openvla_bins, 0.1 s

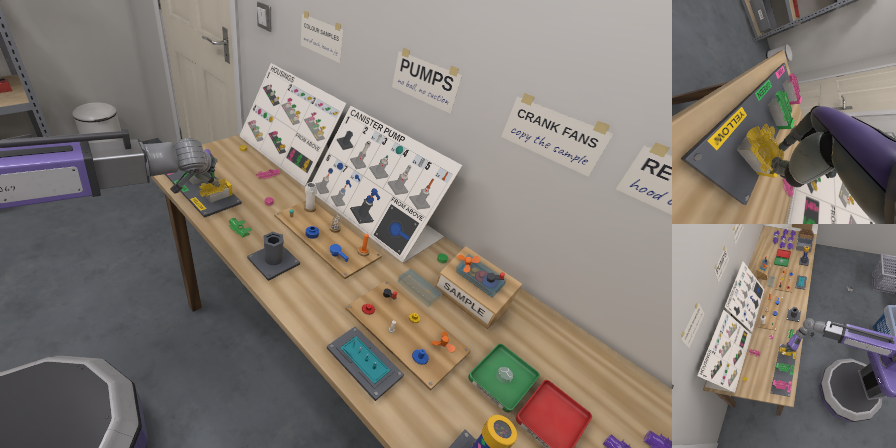R -364 -128 1171, 35 43 83, -63 -55 55, 0, tips 15 37 122, 16 63 122, 7 33 73, -8 29 67, -17 30 59. Base. Camera 745, 10 -77 -63

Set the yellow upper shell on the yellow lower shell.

128 129 129 128 128 128 0 128 128 128 128 128 128 128 128 128 128 128 128 128 128 128 128 128 128
